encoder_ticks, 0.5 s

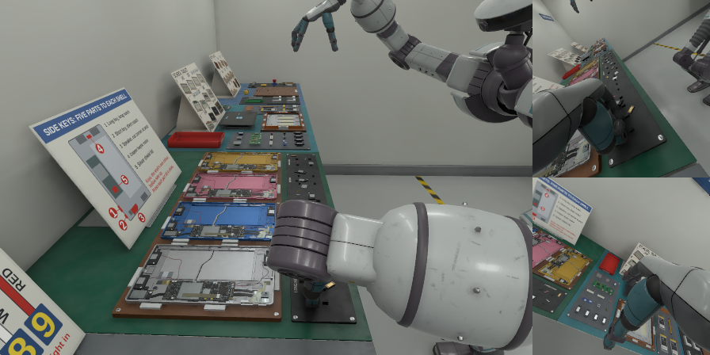R joints 140 74 -65 111 86 -95 35, 648 -419 360, 0 0 -100, 100 0 0, 119, tips 21 -14 152, 30 130 154, 6 130 155. L joints 89 73 -51 88 123 -83 -76, 663 469 -6, -3 -12 -99, -7 99 -11, 0, tips 24 -48 133, 28 -66 135, 9 -53 90. Torso joints 273. Base. Camera 693 970 444, 9 -91 -41, -100 -10 -1
3646,2895,1314,3313,3021,965,2448,119,21,-14,152,30,130,154,6,130,155,3057,2883,1472,3055,3442,1102,1182,0,24,-48,133,28,-66,135,9,-53,90,273,0,0,2048

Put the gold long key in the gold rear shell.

3646,2895,1314,3313,3021,965,2448,119,21,-14,152,30,130,154,6,130,155,3070,2874,1485,3100,3432,1109,1244,0,25,-54,130,29,-61,132,9,-53,84,273,0,0,2048
